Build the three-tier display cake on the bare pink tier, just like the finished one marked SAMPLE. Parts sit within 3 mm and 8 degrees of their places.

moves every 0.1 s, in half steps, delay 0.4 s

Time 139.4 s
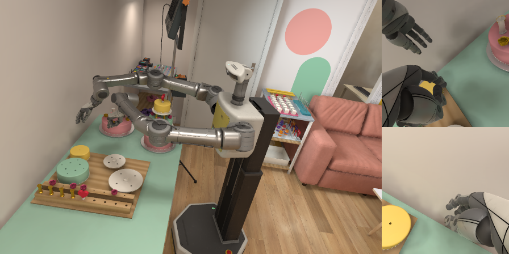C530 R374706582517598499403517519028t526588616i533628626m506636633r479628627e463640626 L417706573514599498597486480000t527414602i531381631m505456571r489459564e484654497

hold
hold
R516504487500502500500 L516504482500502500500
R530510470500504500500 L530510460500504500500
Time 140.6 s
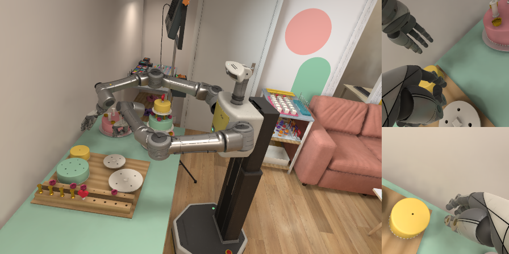C530 R388713567517599497405517526028t526588616i533628626m506636633r479628627e463638625 L431713554512599497596487473000t527414602i531381631m505456571r489459564e488659470

R565528431499510498500 L564528414499510498500
R565528431499510498500 L564528414500510497500
R565528431500508500500 L564530414500510497500
R565528431500508500500 L564530414499508498500
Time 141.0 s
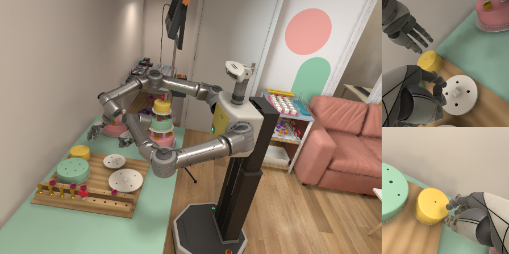C530 R401720553517599496407517532028t526588616i533628626m506636633r479628627e462638617 L443719537512599496594487468000t527414602i531381631m505456571r489459564e497664451

R565528431500510500500 L564530414499508498500
R564528433500510500500 L564528417499510498500
R564530433500508500500 L563528418500510497500
R564530433500508500500 L563528418500510497500
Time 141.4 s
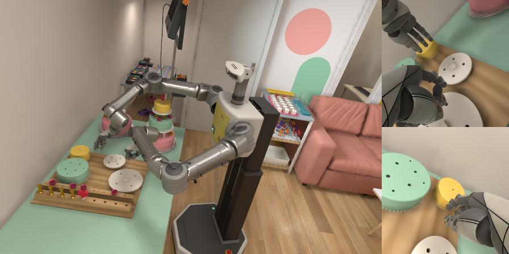C530 R414726538516599495409517538028t526588616i533628626m506636633r479628627e461640607 L456726519512599495591487461000t527414602i531381631m505456571r489459564e510666432

R561528438500508500500 L559530421500508500500
R556528445499508498500 L555530428500508500500
R541528462499506498500 L542528448499506498500
R525526477500504500500 L528526467
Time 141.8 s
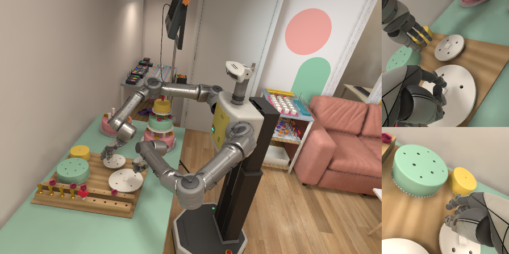C530 R427732524516599494412517544028t526588616i533628626m506636633r479628627e462644594 L469732502512599494588486455000t527414602i531381631m505456571r489459564e526666417

R511514491 L513516487
R504504499
hold
hold
